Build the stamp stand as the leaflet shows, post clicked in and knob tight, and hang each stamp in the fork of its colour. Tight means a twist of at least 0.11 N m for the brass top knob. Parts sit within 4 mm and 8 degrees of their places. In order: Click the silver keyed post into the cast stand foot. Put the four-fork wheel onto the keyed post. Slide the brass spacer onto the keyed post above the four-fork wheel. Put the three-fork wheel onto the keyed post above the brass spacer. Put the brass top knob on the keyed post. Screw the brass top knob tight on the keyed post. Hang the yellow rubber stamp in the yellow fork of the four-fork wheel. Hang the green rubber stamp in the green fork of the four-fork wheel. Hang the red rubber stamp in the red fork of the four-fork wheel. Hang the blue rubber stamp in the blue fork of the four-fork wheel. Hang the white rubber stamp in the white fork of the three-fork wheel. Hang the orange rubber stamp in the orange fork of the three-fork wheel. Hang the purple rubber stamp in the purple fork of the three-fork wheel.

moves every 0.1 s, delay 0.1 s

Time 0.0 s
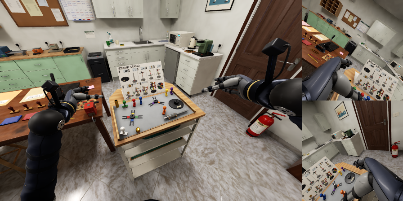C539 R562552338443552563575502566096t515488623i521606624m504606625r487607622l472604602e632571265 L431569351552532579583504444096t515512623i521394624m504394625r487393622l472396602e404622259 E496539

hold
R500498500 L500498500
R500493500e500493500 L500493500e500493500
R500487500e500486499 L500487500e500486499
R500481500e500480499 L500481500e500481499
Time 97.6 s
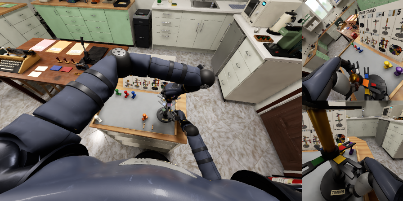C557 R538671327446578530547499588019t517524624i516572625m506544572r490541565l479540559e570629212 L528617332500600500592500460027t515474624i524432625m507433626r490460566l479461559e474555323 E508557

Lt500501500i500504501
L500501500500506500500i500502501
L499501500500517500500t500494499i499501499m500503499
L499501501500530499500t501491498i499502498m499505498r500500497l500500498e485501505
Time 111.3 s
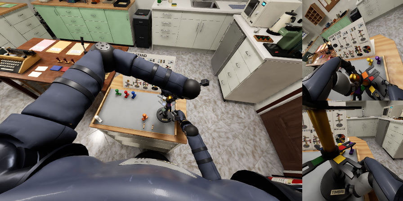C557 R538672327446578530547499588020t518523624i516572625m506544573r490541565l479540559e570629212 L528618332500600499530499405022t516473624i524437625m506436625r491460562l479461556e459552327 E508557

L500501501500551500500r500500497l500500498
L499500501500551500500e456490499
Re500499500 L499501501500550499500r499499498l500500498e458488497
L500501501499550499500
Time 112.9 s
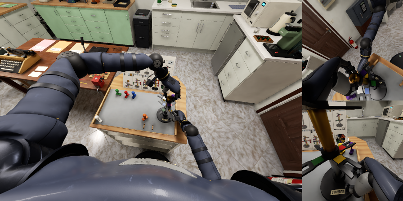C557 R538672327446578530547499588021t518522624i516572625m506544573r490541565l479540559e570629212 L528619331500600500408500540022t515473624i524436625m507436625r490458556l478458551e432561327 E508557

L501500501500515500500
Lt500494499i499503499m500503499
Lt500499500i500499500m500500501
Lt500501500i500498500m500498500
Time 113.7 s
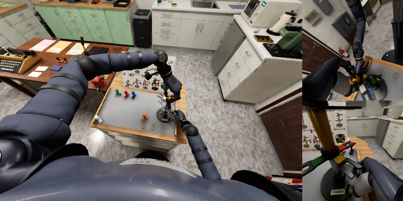C557 R538672327446578530547499588021t518522624i516572625m506544573r490541565l479540559e570629212 L528618332500600499426501567030t516477624i524432625m507432625r490458556l478458551e438563327 E508557

Lt500503500m500495500r500501506l501502505
hold
Lr500501503l500500502
L500500501500493500500r500500502l500500502
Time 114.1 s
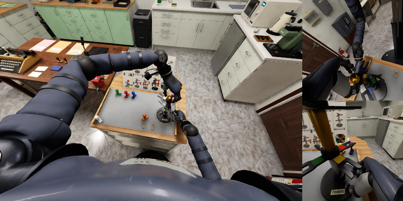C557 R538672327446578530547499588021t518522624i516572625m506544573r490541565l479540559e570629212 L528619332500600499426501567041t515482624i524425625m507425625r490460562l479461556e438563327 E508557

L500500501500481501500r500500502
L499501501500470501500r500500502
L500500501500463500500r500500502l500500502e475482498
L500500501500461500500r500500502e479471499
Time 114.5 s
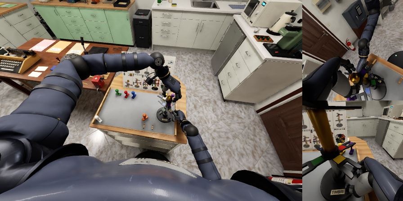C557 R538672327446578530547499588021t518522624i516572625m506544573r490541565l479540559e570629212 L527619332499600499409500541041t515481624i524425625m507425625r490460564l479461557e432562327 E508557

L500500501500464500500
L501500500500467500500l500500501e494472500
L501500500500468500500
L500501500500468500500
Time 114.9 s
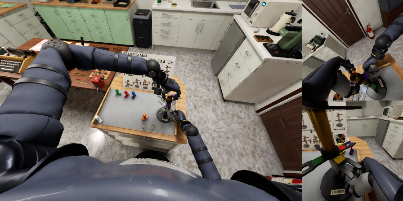C557 R538672327446578530547499588021t518522624i516572625m506544573r490541565l479540559e570629212 L527619332500600500401500490041t515481624i524425625m507425625r490460566l478461559e427550327 E508557

L500501501500466500500
L501500502500464500500
L501500502500459500500e515512503
L501500501500453500500
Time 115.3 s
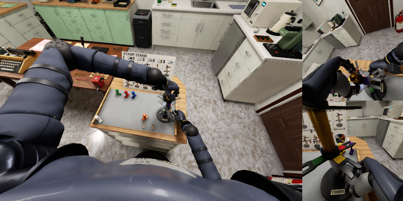C557 R538672327446578530547499588021t518522624i516572625m506544573r490541565l479540559e570629212 L527619332500600499418499443041t515481624i524425625m507425625r490460566l478461559e428551327 E508557

L501500501500449500500
L501501501500448501500e544514503
L501501502500448502500
L501500501500448502500e547514498
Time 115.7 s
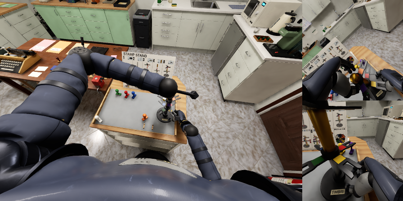C557 R538672327446578530547499588021t518522624i516572625m506544573r490541565l479540559e570629212 L528619332501600499478499403041t515481624i524425625m507425625r490460566l478461559e441557328 E508557

L500501500500449501500e547504496
L500501500500449502500e546497494
L500500501500448502500e541502492
L500500500499449501500t500497500i500503500m500503500e537501491
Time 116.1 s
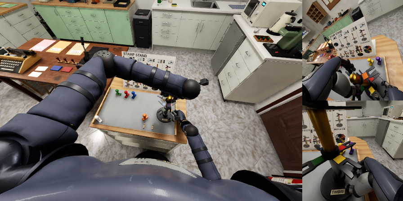C557 R538672327446578530547499588021t518522624i516572625m506544573r490541565l479540559e570629212 L528619332501600500550500414041t515481624i524425625m507425625r490460566l478461559e460559327 E508557

L500501500499455501500t500495500i500505500m500505500e528491493
L500500501499464501500m500505500e521485495
L500500500500479501500t499496500i500505500m500505500
L500500500500492500500t499496500i500505500m500505500
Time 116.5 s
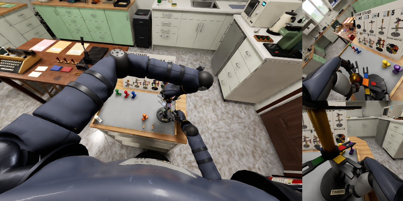C557 R537672327446578530547499588021t518522624i516572625m506544573r490541565l479540559e570629212 L528618332500600500589500454033t516478624i524429625m507430625r490460566l478461559e473556324 E508557

Lt500496500i500505500m500505500
Lt500496500i500505500m500505500
L500500501499501500500t500495500i500505500m499500500
L500500501499510500500t500500499i500505500
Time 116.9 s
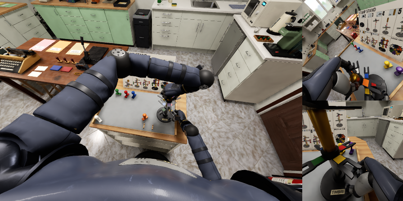C557 R538671327446578530547499588021t518522624i516572625m506544573r490541565l479540559e570629212 L528618332500600500592500460024t515474625i524435626m507434626r490460566l478461559e474556323 E508557

L500501501500523500500t500495498i499502499m500504498e491500503
L500501501500536500500t501491497i499504498m500507498r500499498l501499498e480501506
L500501500500545500500t500489498r500500497
L499500500500549499500t500489498i499505499l501499497
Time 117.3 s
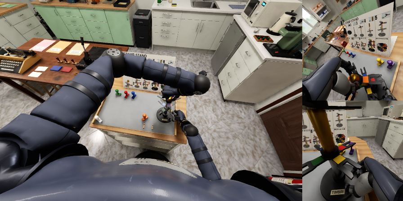C557 R537672327446578530547499588021t518522624i516572625m506544573r490541565l479540559e570629212 L527619332500600499576499435022t516473624i524437625m506435625r490460566l478461559e469556325 E508557

L499500501500550499500t499488497i499505499m500506498r500500497
L499500501500550500500t499487497r500500497l500500498
L499500501500550500500l500500498
L499501501500551499500r500500497l500500498
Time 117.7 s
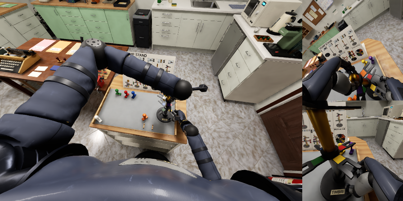C557 R537671327446578530547499588021t518522624i516572625m506544573r490541565l479540559e570629212 L528618332499600499503499400021t516472624i524437625m506435625r490460561l479460556e455550328 E508557

L499501502500551499500l500499498e453489500
Re499498500 L499501502499550499500
L499501502499550499500r500499498l500499498
L499501501500545499500e475485495
